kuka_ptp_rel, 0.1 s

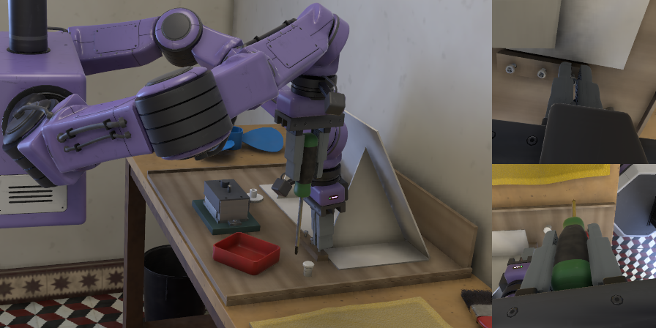R joints 132 58 67 109 -26 -117 -14, 453 -247 1074, 0 1 -100, -98 -20 0, 30. L joints 110 -15 45 56 -29 -71 79, 570 -81 867, 13 1 -99, 7 -100 0, 8. Torso joints 710. Base. Camera 29 -1315 1486, 28 90 -34, 96 -27 7

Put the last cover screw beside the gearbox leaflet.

R: GRIP(0.0)
L: PTP_REL {A1 -0.36, A2 -0.12, A3 -0.14, A4 -0.39, A5 -0.05, A6 0.07, A7 -0.17}
L: GRIP(5.7)
